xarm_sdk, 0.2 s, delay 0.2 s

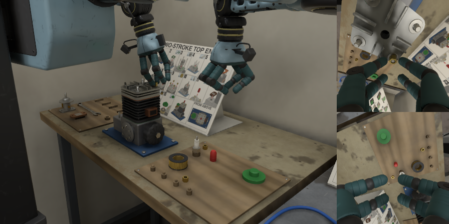R 382 -234 195, 0 1 -100, -87 50 0, 14, tips 19 -15 109, 19 15 109, -19 15 109, -19 -15 109. L 399 -7 198, 9 -29 -95, 95 30 0, 19, tips 19 17 131, 19 -17 131, -19 -18 131, -19 17 131. Base. Camera -278 -561 412, 74 57 -34, 61 -79 0
right.set_servo_cartesian([381.6, -234.2, 194.8, 180.0, 0.5, -120.1])
right.set_gripper_position(108)
right.move_thumb(18.6, -15.2, 109.0)
right.move_index(18.6, 15.2, 109.1)
right.move_middle(-18.6, 15.2, 108.8)
right.move_ring(-18.6, -14.5, 108.9)
left.set_servo_cartesian([399.0, -7.2, 197.5, -179.9, 17.8, 107.5])
left.set_gripper_position(141)
left.move_thumb(18.6, 17.5, 131.4)
left.move_index(18.6, -17.3, 131.4)
left.move_middle(-18.6, -17.6, 130.8)
left.move_ring(-18.6, 17.5, 131.0)
base.move(0.0, 0.0, 0.0)

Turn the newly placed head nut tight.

right.set_servo_cartesian([381.9, -234.3, 194.7, 180.0, 0.5, -120.1])
right.set_gripper_position(109)
right.move_thumb(18.6, -15.3, 108.9)
right.move_index(18.6, 15.1, 109.2)
right.move_middle(-18.6, 15.2, 108.7)
right.move_ring(-18.6, -14.7, 109.0)
left.set_servo_cartesian([403.4, -6.3, 195.9, -179.8, 17.8, 122.8])
left.move_index(18.6, -17.2, 131.4)
left.move_middle(-18.6, -16.9, 130.7)
left.move_ring(-18.6, 16.6, 131.0)
